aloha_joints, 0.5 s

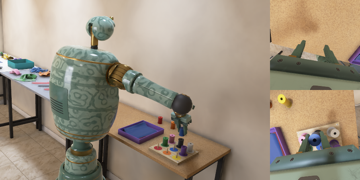R joints 55 74 -70 117 77 -74 69, 443 -366 93, 33 0 -94, 0 -100 0, 32. L joints 50 67 -49 120 114 -117 -89, 395 332 156, 1 -1 -100, 10 -100 1, 60. Torso joints 348. Base. Camera -836 -1204 754, 69 67 -28, 71 -70 8
[0.880, 1.168, -0.852, 2.088, 1.991, -2.046, -1.562, 0.55, 0.956, 1.292, -1.225, 2.034, 1.341, -1.294, 1.203, 0.29, 0.348, 0.000, 0.000, 0.000]

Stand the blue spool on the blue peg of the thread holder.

[0.881, 1.167, -0.853, 2.088, 1.991, -2.047, -1.561, 0.55, 0.843, 1.435, -1.262, 2.188, 1.195, -1.168, 1.264, 0.24, 0.348, 0.000, 0.000, 0.000]
